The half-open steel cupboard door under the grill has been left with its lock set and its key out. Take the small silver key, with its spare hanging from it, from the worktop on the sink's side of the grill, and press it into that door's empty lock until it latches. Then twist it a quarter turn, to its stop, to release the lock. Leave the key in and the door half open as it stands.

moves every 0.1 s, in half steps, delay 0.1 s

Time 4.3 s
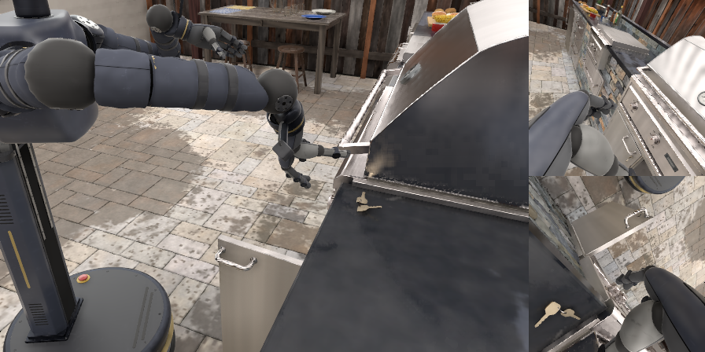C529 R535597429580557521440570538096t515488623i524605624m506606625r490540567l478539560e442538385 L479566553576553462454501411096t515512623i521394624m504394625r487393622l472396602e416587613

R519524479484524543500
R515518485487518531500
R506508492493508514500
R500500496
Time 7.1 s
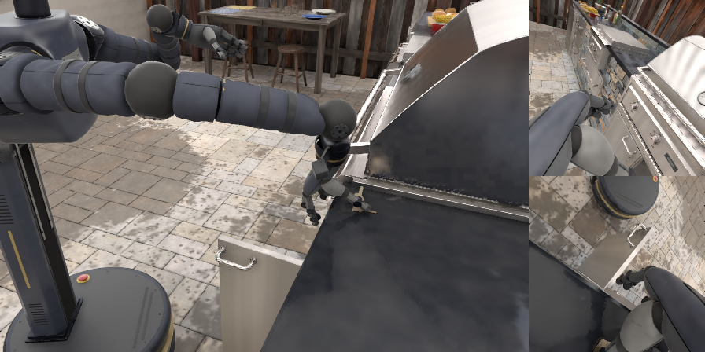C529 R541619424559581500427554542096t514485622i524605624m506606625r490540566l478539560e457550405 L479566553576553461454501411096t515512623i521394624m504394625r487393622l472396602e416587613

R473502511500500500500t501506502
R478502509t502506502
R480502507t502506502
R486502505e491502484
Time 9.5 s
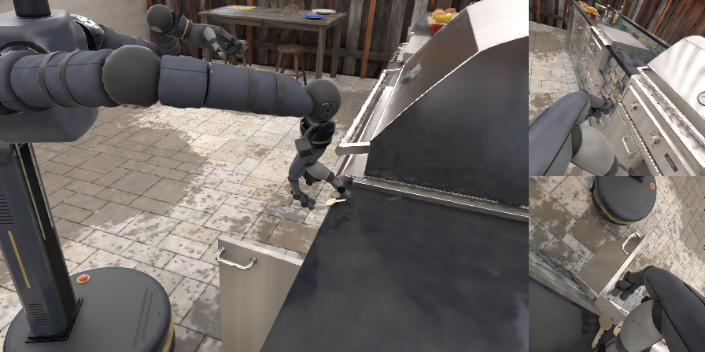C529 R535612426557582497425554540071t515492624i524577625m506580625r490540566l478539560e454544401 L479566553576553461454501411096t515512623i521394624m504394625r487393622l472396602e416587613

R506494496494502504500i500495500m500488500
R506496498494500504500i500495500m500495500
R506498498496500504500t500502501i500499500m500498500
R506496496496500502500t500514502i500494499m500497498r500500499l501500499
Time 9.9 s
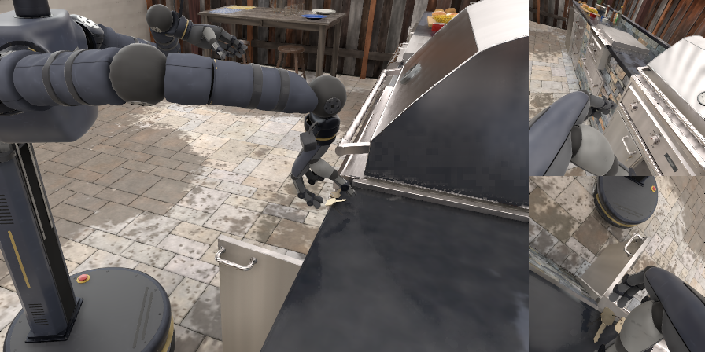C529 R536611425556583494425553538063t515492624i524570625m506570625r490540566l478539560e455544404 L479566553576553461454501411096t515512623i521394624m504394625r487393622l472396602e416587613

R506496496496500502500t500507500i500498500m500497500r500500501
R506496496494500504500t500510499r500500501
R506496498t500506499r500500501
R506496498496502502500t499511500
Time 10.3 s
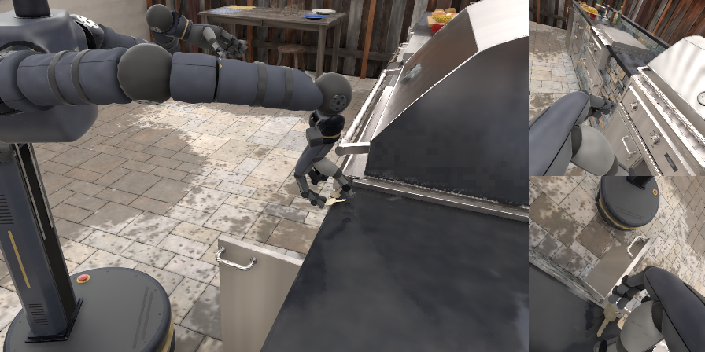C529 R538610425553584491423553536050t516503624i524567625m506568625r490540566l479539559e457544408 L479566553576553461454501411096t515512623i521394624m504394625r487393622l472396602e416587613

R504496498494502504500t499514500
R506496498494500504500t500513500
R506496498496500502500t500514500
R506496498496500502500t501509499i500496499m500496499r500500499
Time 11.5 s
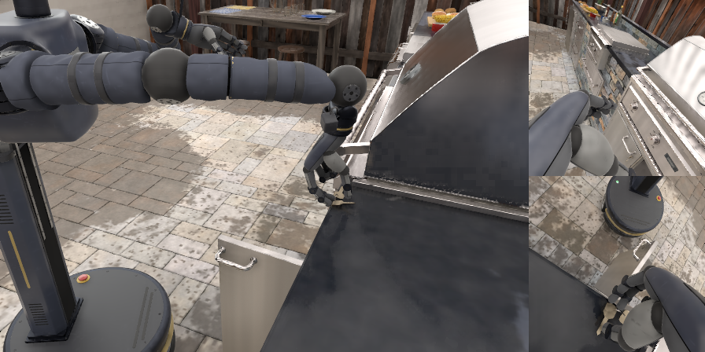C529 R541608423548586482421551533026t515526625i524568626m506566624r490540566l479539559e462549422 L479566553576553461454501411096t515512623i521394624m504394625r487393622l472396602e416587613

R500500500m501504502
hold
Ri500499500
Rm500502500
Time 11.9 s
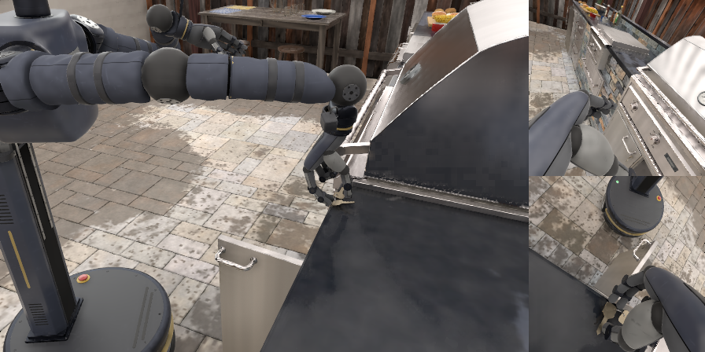C529 R541608423548586482421551533027t515526624i524569626m507568626r490540566l479539559e462549422 L479566553576553461454501411096t515512623i521394624m504394625r487393622l472396602e416587613

hold
hold
hold
hold
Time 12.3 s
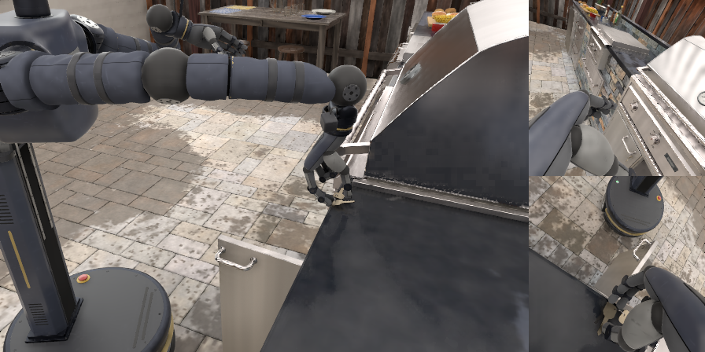C529 R541608423548586482421552533027t515526624i524568626m506568625r490540566l479539559e462549422 L479566553576553461454501411096t515512623i521394624m504394625r487393622l472396602e416587613

R492506500498504500500
R482512503496508498500
R484518503496508498500
R494520502498508500500m500499500e497512488
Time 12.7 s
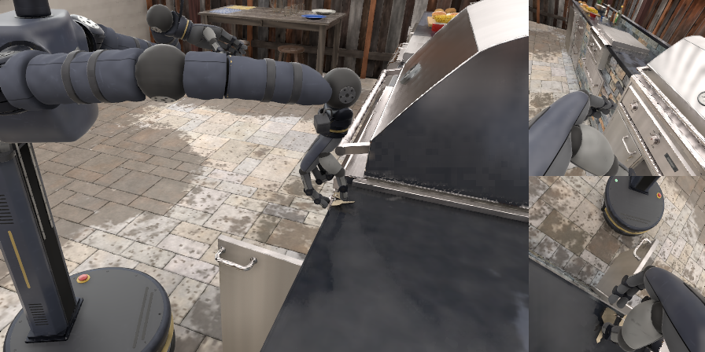C529 R538610423548585478423553535027t515526624i524568626m507569626r490540566l479539559e460546416 L479566553576553461454501411096t515512623i521394624m504394625r487393622l472396602e416587613

R502520502500506500500
R502518502
R500510500
R498506500
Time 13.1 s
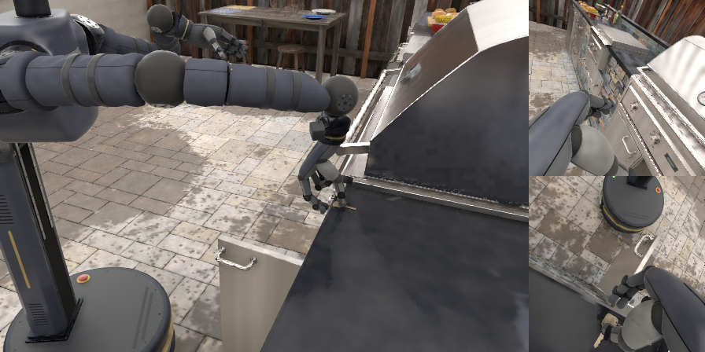C529 R539613424548585477424553537028t515524625i524568626m506568625r490540566l479539559e461549416 L479566553576553461454501411096t515512623i521394624m504394625r487393622l472396602e416587613

R498508500498500496500t500502500
R498508500496500492500
R494506500494500492500t500504500
R494506502494500490500
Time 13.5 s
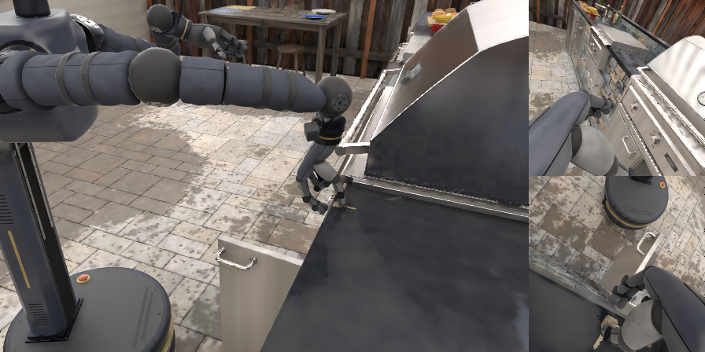C529 R538614424552581474427558536030t515523625i524568626m506568625r490540566l479539559e459546412 L479566553576553461454501411096t515512623i521394624m504394625r487393622l472396602e416587613

R494506502494500490500t501505499
R492506502494498490500t501506499
R492508502495498488500
R492508502495500486500t500506499
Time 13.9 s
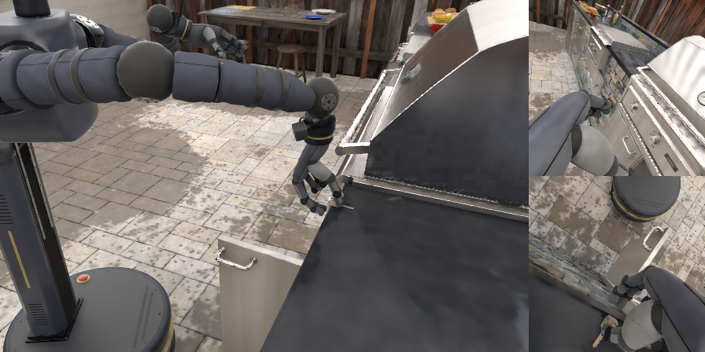C529 R537614424559576472431565533029t515523625i524568626m506568625r490540566l479539559e457544408 L479566553576553461454501411096t515512623i521394624m504394625r487393622l472396602e416587613

R492508502493500486500t500507499e491496478
R492508502493500486500t500507498e491500478
R492508504493500486500t501507498e489498479
R492506502495500488500t501507498e491500482
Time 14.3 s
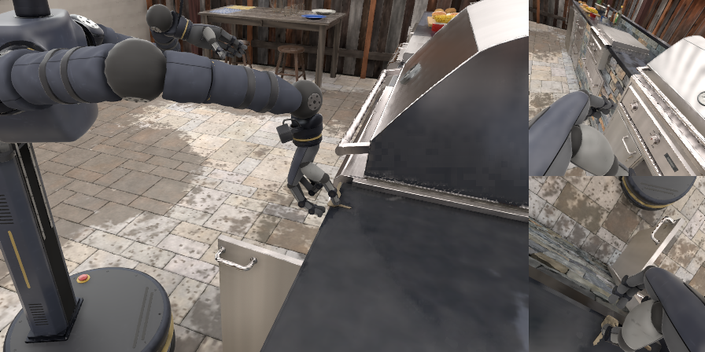C529 R536615425568566467441575529028t515525624i524568626m506568625r490540566l479539559e454542402 L479566553576553461454501411096t515512623i521394624m504394625r487393622l472396602e416587613

R494506502496500492500t501507499
hold
hold
hold
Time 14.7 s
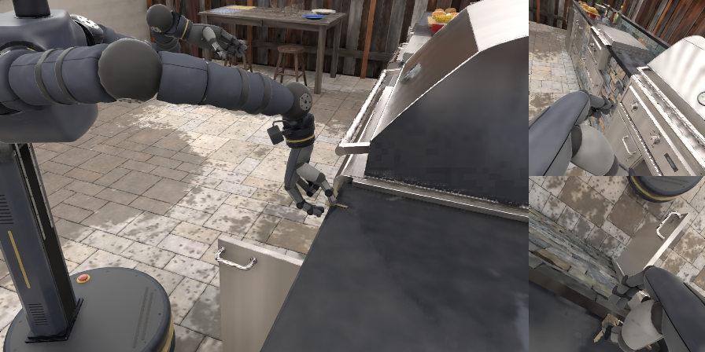C529 R535615425570562466444578527026t515526624i524568626m506568625r490540566l479539559e453541400 L479566553576553461454501411096t515512623i521394624m504394625r487393622l472396602e416587613

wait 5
Rt500501500i500495500m500495500
Rt500499500
Ri500494500m500495500
Ri500494500m500495500
Ri500494500m500495500
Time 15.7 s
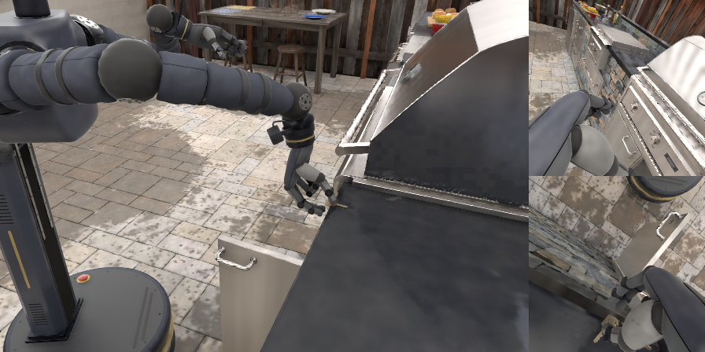C529 R535615425570563466444578527024t515524624i524563626m506563625r490540566l479539559e453542400 L479566553576553461454501411096t515512623i521394624m504394625r487393622l472396602e416587613

Rt500501500i500494500m500495500
Ri500494500m500494500
Ri500494500m500494500
Ri500494500m500494500
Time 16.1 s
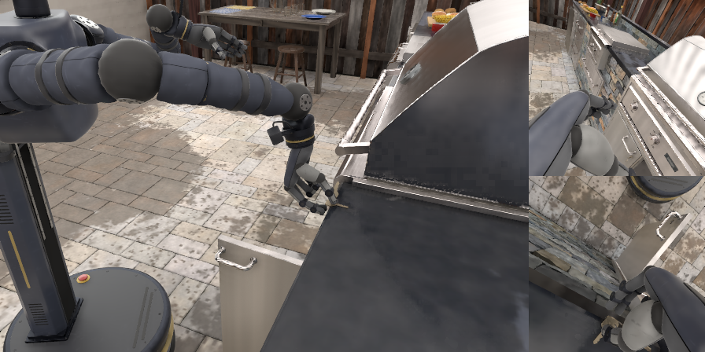C529 R535615425570563466444578527017t515523625i524555626m507556626r490540566l479539559e453542400 L479566553576553461454501411096t515512623i521394624m504394625r487393622l472396602e416587613

Rt500504499i500498499m500499499
Rt501510498i499497498m500498498r500500499l500500499
Rr500500497l500501498
Rt501510498i499498499m500498499
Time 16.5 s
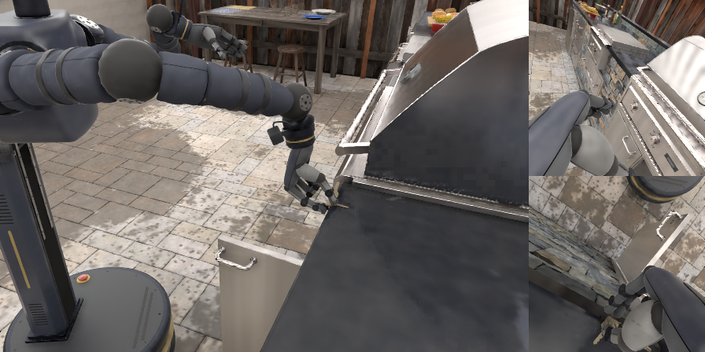C529 R535615425570563466444578527012t515524624i523550624m507552624r490540566l478539559e453542400 L479566553576553461454501411096t515512623i521394624m504394625r487393622l472396602e416587613

Rt501509499r500500497l501501498
Rr500501498l501500498
R500504500
Rl500500499
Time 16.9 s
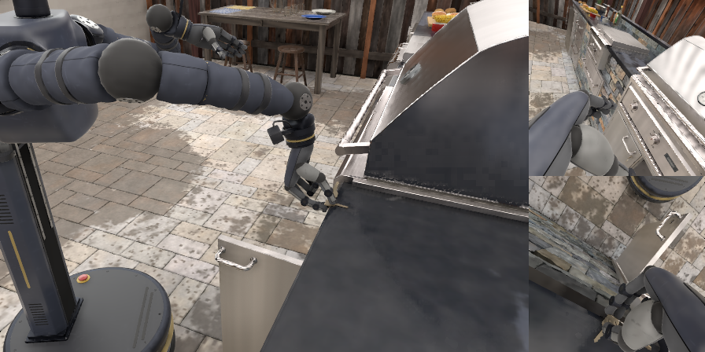C529 R535615425570562466444578527008t515526624i523549624m506551624r490540563l479540557e453541400 L479566553576553461454501411096t515512623i521394624m504394625r487393622l472396602e416587613

Rr500500499
hold
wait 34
R500502500
R500500500
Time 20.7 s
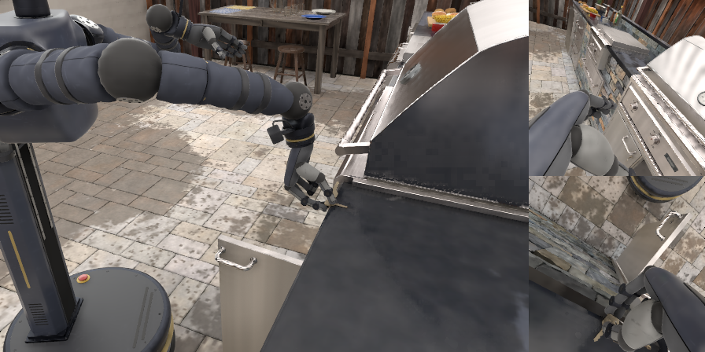C529 R535615425570562466444578527008t515527624i523548624m506551624r490541561l479540556e453541400 L479566553576553461454501411096t515512623i521394624m504394625r487393622l472396602e416587613

R500498500
R500496498
R500494498t500507498i500498500m500498500
R500490500t500506499
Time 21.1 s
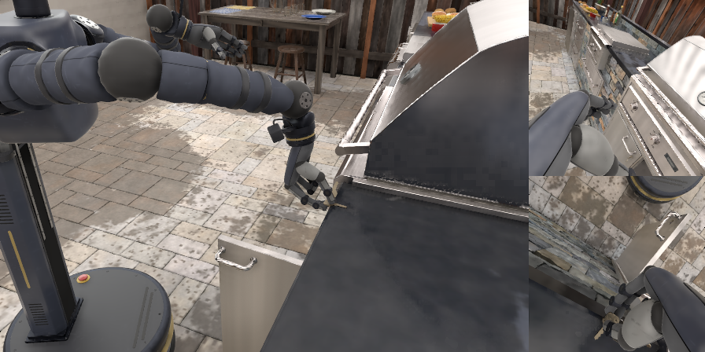C529 R535614425570563466443578527005t515529624i523549624m506551624r490541561l479540556e453541400 L479566553576553461454501411096t515512623i521394624m504394625r487393622l472396602e416587613

R500488500t500506499i499496499m499497500
R500484502t501507499i499495499m499497499r500501499l500500499
R496480502t501509498i499495499m499496499
R490476504t501510497i499494498m500496498r500501498l500501498
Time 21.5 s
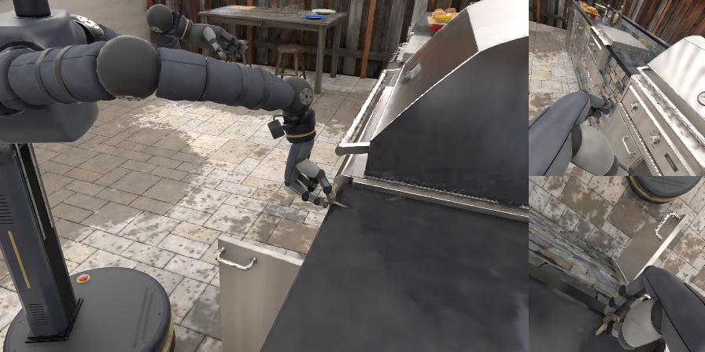C529 R535612425570563466443578527001t515532624i523547624m506549624r490541561l478540556e453540400 L479566553576553461454501411096t515512623i521394624m504394625r487393622l472396602e416587613

R484474507t501511497i498494497m500495498
R475476511t502513497i498495498m500494498r500500498
R467482513t502514496i498494498l500500499
R469488511t502515495i498493497r500501498
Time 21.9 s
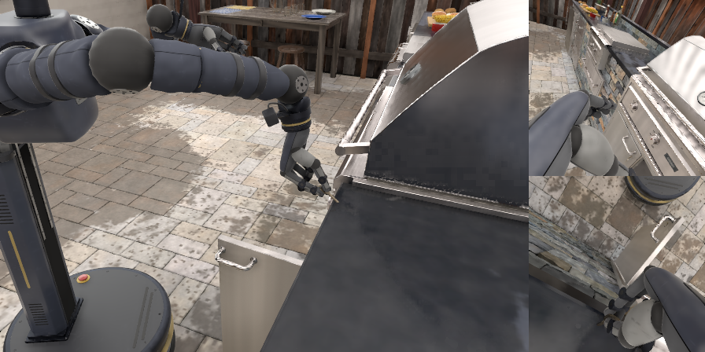C529 R531606427570563466443578527000t515533624i522546624m506547624r490542559l478541554e450536397 L479566553576553461454501411096t515512623i521394624m504394625r487393622l472396602e416587613

R484494505t502517495i498491496m499493497l500500498
hold
hold
Rt502518494m498493496r499500499l501501499
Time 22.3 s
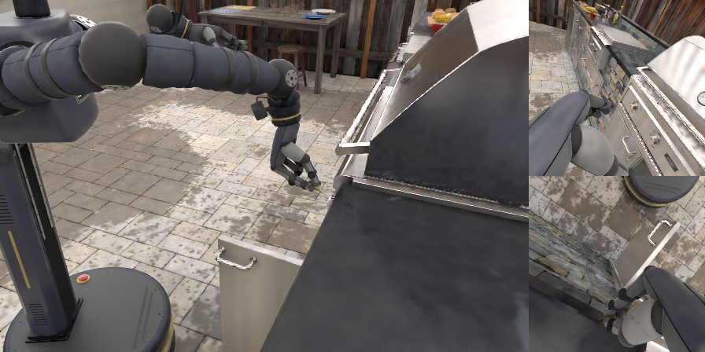C529 R528605428570563466443578527000t516533624i524545624m507546625r490543557l478541552e449535396 L479566553576553461454501411096t515512623i521394624m504394625r487393622l472396602e416587613

hold
R496506498500496498500 L504508494498500500500t500493501i500507501m500507500r500508500l500505503
R486518491500486494500 L515526481496502500500t500489501i500512501m500512500r500512500l500509505
R477536483500474490500 L526552465492504498500t500488501i500513501m500512500r500512500
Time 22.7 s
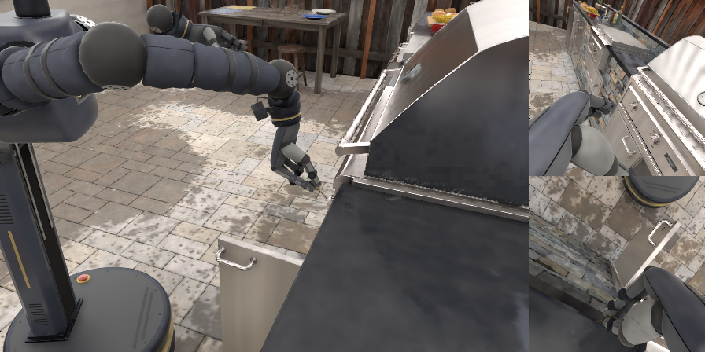C529 R527606428572562468444578526000t515533624i524545624m505546624r490543557l478542551e448536394 L480567552576552461454500411096t515508624i521399625m504397625r488397622l472398604e416589611

R467552476503462484500e457536428 L534576448488504497500t500487500i500512500m500512500r500512500l501510504
R463560476503454480500e448550420 L537592436488502497500t500488500i500511500m500512500r500512500l501510503
R465562478501452478500e445560425 L531598431488502497500t500487500i500511500m500512500r500512500l501509502
R469562481501452478500e445560435 L523600433490502500500t500496500i500501500m500501500r500506500l500506501
